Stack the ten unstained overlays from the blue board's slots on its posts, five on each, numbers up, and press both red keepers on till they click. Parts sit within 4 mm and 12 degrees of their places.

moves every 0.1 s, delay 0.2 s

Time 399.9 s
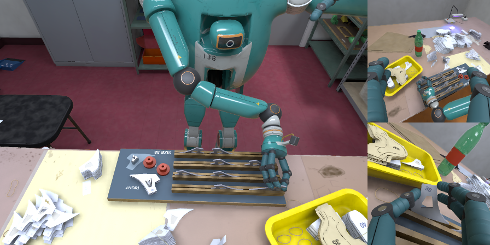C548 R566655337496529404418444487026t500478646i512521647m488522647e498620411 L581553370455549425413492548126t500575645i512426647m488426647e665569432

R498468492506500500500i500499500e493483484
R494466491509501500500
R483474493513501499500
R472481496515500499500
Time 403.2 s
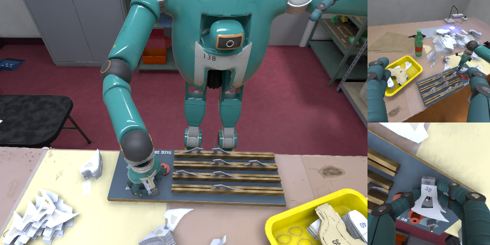C548 R470663340499599512415506447025t500479646i512521647m488522647e443606402 L581553370455549425413492548126t500575645i512426647m488426647e665569432

R502510500502502507500
R501508500
R500507501
R500506501
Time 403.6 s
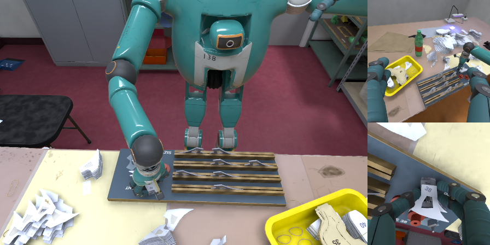C548 R470666340490598515414499449025t500479646i512521647m488522647e448606400 L582553370455549425413492548126t500575645i512426647m488426647e665569432

R500505500
R500504500
R500502500
hold
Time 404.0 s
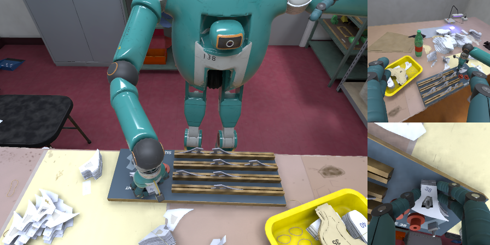C548 R470668340490598515414499449025t500479646i512521647m488522647e448607401 L581553370455549425413492548126t500575645i512426647m488426647e665569432

hold
Rt500501500m500499500
Rt500501500m500499500
Rt500498500i500502500m500502500
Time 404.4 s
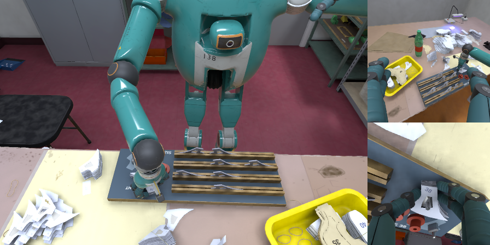C548 R470669340490598515414499449025t500479646i512521647m488522647e449607401 L582553370455549425413492548126t500575645i512426647m488426647e665569432

Rt500497500i500503500m500503500
Rt500496500i500504500m500504500
Rt500497500m500502500
Rt500498500
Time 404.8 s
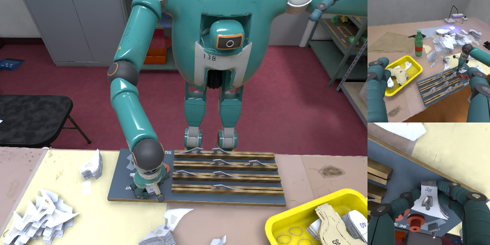C548 R470669340490598515414499449029t500477646i512523647m488524647e449607401 L581553370455549425413492548126t500575645i512426647m488426647e665569432

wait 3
R500496500
R500492500499500500500
R500485504498500499500e486497503
R498481510496501498500
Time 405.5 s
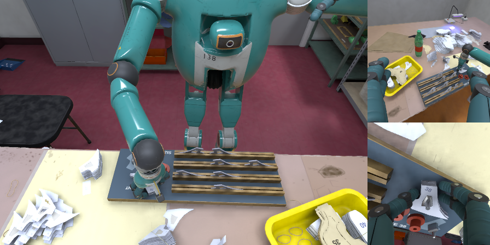C548 R470668340490598515414499449034t500474646i512525647m488525647e448607401 L581553370455549425413492548126t500575645i512426647m488426647e665569432

R495481520494501496500
R494485530492501494500e455509528
R492491540491501493500e449508536
R493497544491501493500e454510542
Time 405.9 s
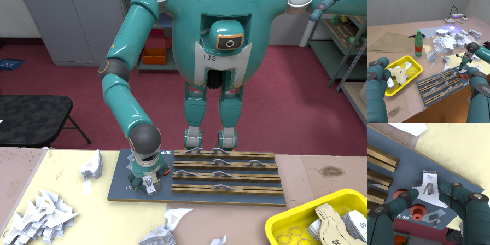C548 R470661344493599509413498450034t500474646i512525647m488525647e439608405 L582553370455549425413492548126t500575645i512426647m488426647e665569432

R494503538493501494500e466511539
R496505528494501495500
R498507516
R499506507498500498500
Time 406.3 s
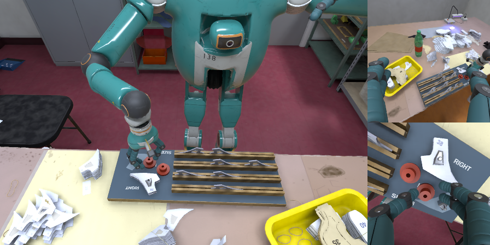C548 R467659361502600495412500452034t500474646i512525647m488525647e420612422 L581553370455549425413492548126t500575645i512426647m488426647e665569432

R499504501499500499500
R499501500
hold
hold
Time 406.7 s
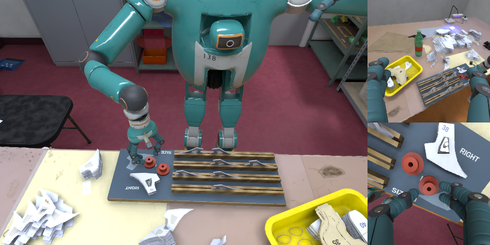C548 R466661366505599491412501453034t500474646i512525647m488525647e416614428 L582553370455549425413492548126t500575645i512426647m488426647e665569432

R501505501501500500500
R502510502
R502512502
R501511501
